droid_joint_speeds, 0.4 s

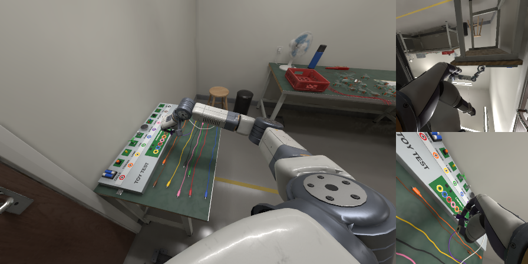R joints 58 41 -61 93 57 -59 -14, 640 -173 867, 24 -21 -95, 59 81 -3, 0, tips 18 36 106, 18 58 107, 6 44 63, -10 41 57, -22 41 51. L joints -41 13 11 53 144 -107 56, 92 278 676, 68 -20 70, -24 85 47, 96, tips 15 12 123, 21 -106 124, 4 -106 125, -13 -107 122, -28 -104 102. Torso joints 661. Base. Head -30 44. Camera 121 -40 1376, 62 -35 -70, -50 -87 0

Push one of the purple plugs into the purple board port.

[-0.10, -0.42, -0.10, -0.66, -1.81, 0.55, 0.37, 1.00, 0.002, 0.008, -0.005, 0.003, -0.005, -0.002, 0.000, 0.000, 0.000, -0.002, 0.002, -0.002, 0.000, 0.000, 0.000, 0.00, 0.00, 0.00, 0.00, 0.00, 0.00, 0.00, 0.00, 0.000, 0.000, 0.000, 0.000, 0.000, 0.000, 0.000, 0.000, 0.000, 0.000, 0.000, 0.000, 0.000, 0.000, 0.000, 0.000, 0.000, 0.000, 0.000, 0.00, 0.00]
